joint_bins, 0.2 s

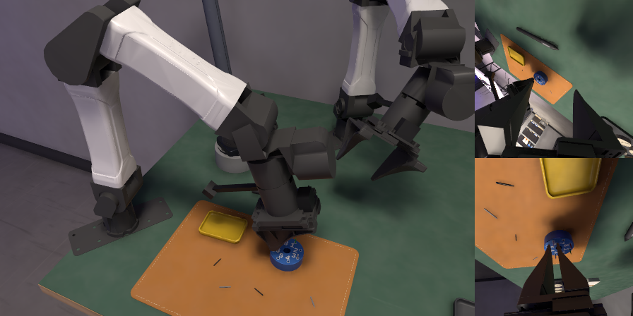R joints 44 3 119 39 91 1, 284 -85 42, 24 22 -95, -68 74 0, 12. L joints 24 -7 115 56 57 -12, 263 116 119, -1 -59 -81, 65 61 -45, 75. Camera 620 -337 567, -69 38 -62, 50 87 -2

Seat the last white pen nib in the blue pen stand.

128 123 120 141 128 128 136 128 128 128 128 128 128 254
